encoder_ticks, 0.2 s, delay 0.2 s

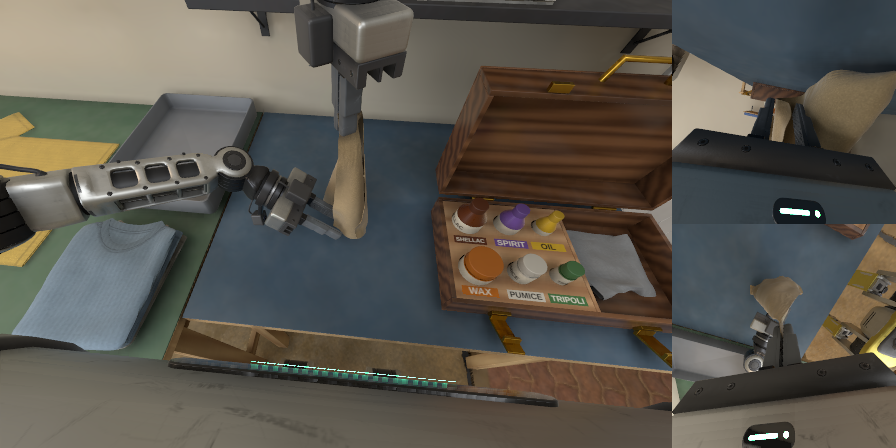R joints 140 2 -125 96 -36 65 121, 377 18 287, 0 0 -100, -84 -54 0, 2. L joints 54 45 -84 97 128 -44 -85, 370 27 63, -17 -87 -47, 98 -19 -1, 27. Torso joints 427. Base. Head 5 58. Camera 109 6 485, 53 5 -85, 9 -100 0
3643,2076,623,3137,1635,2790,3423,2,2659,2564,1094,3153,3508,1543,1086,27,427,0,0,2048,2105,2707

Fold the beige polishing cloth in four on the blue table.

3643,2076,623,3137,1636,2790,3424,0,2657,2555,1092,3150,3501,1549,1091,27,427,0,0,2048,2104,2707
